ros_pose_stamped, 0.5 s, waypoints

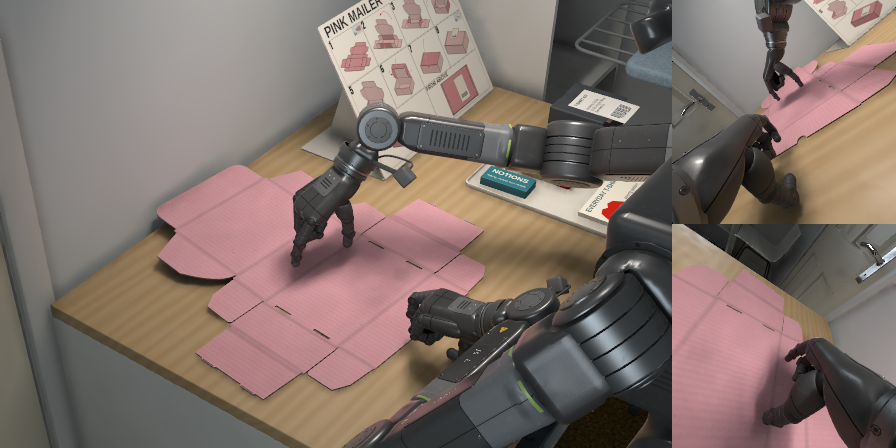R 611 -16 37, 5 0 -100, 31 95 2, 57, tips 15 -2 125, 15 96 125, 6 43 74, -10 40 66, -22 39 60. L 361 32 20, 38 0 -93, -93 0 -38, 34, tips 15 -13 110, 15 -80 110, 6 -43 75, -10 -40 66, -22 -39 60. Base. Camera -222 982 1044, 51 -63 -59, -78 -63 0
right_pose: {position: {x: 0.6106, y: -0.0164, z: 0.0368}, orientation: {x: 0.156, y: 0.987, z: 0.006, w: 0.027}}
right_gripper: {position: 0.0568}
right_thumb: {thumb_x: 0.0152, thumb_y: -0.0022, thumb_z: 0.1245}
right_index: {index_x: 0.0153, index_y: 0.0959, index_z: 0.1252}
right_middle: {middle_x: 0.0063, middle_y: 0.0433, middle_z: 0.0739}
right_ring: {ring_x: -0.0099, ring_y: 0.0399, ring_z: 0.0662}
right_little: {little_x: -0.0215, little_y: 0.0388, little_z: 0.0597}
left_pose: {position: {x: 0.3612, y: 0.0322, z: 0.0204}, orientation: {x: -0.693, y: 0.695, z: -0.135, w: 0.136}}
left_gripper: {position: 0.0338}
left_thumb: {thumb_x: 0.0153, thumb_y: -0.0131, thumb_z: 0.1097}
left_index: {index_x: 0.0153, index_y: -0.0802, index_z: 0.1105}
left_middle: {middle_x: 0.0061, middle_y: -0.0435, middle_z: 0.0748}
left_ring: {ring_x: -0.0095, ring_y: -0.0405, ring_z: 0.0660}
left_little: {little_x: -0.0216, little_y: -0.0393, little_z: 0.0597}
base: {forward: 0.0000, left: 0.0000, turn_left: 0.000}

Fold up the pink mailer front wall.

right_pose: {position: {x: 0.6144, y: -0.0131, z: 0.0342}, orientation: {x: 0.156, y: 0.988, z: 0.004, w: 0.025}}
right_gripper: {position: 0.0569}
right_thumb: {thumb_x: 0.0153, thumb_y: -0.0014, thumb_z: 0.1246}
right_index: {index_x: 0.0154, index_y: 0.0960, index_z: 0.1252}
right_middle: {middle_x: 0.0063, middle_y: 0.0428, middle_z: 0.0735}
right_ring: {ring_x: -0.0100, ring_y: 0.0400, ring_z: 0.0660}
right_little: {little_x: -0.0213, little_y: 0.0391, little_z: 0.0595}
left_pose: {position: {x: 0.3642, y: 0.0350, z: 0.0189}, orientation: {x: -0.694, y: 0.695, z: -0.135, w: 0.133}}
left_gripper: {position: 0.0339}
left_thumb: {thumb_x: 0.0153, thumb_y: -0.0128, thumb_z: 0.1096}
left_index: {index_x: 0.0153, index_y: -0.0800, index_z: 0.1110}
left_middle: {middle_x: 0.0061, middle_y: -0.0437, middle_z: 0.0751}
left_ring: {ring_x: -0.0095, ring_y: -0.0404, ring_z: 0.0660}
left_little: {little_x: -0.0214, little_y: -0.0393, little_z: 0.0597}
base: {forward: 0.0348, left: 0.0253, turn_left: -0.050}
